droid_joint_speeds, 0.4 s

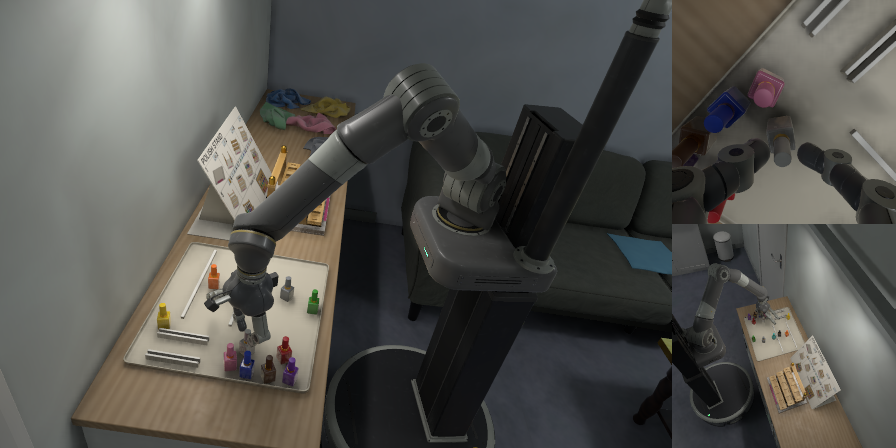R joints -41 46 -26 104 17 42 47, 572 178 857, 2 -4 -100, 52 -85 5, 24, tips 0 -25 175, 30 124 157, 0 22 178, -30 124 157. Torso joints 797. Base. Camera 558 920 1687, -16 -81 -57, -99 10 13

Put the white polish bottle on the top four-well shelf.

[0.00, 0.01, 0.00, 0.00, 0.01, -0.01, 0.00, 0.92, 0.000, 0.016, 0.000, 0.000, 0.000, 0.000, 0.000, -0.015, 0.000, 0.000, 0.000, 0.000, 0.000, 0.000, 0.000, 0.000]
